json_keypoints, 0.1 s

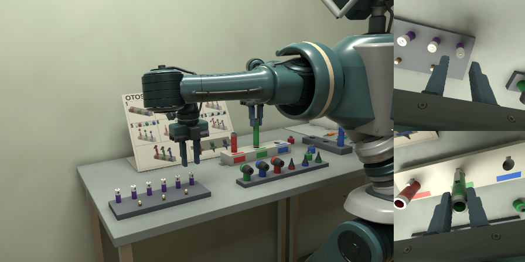R 498 26 937, 0 0 -100, 1 -100 0, 22. L 352 370 895, 0 0 -100, 1 -100 0, 30. Base. Camera -587 796 1248, 87 -42 -24, -44 -89 -5
{"right": {"points": [497.3, 26.0, 1057.3, 497.6, 46.4, 937.2, 497.8, 4.9, 937.4]}, "left": {"points": [351.8, 370.9, 1014.5, 352.2, 345.1, 894.6, 351.8, 395.5, 894.4]}, "base": [0.0, 0.0, 0.000]}

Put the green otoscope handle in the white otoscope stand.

{"right": {"points": [497.3, 26.1, 1051.3, 497.6, 43.4, 931.2, 497.8, 7.9, 931.4]}, "base": [-0.3, -0.1, 0.000]}
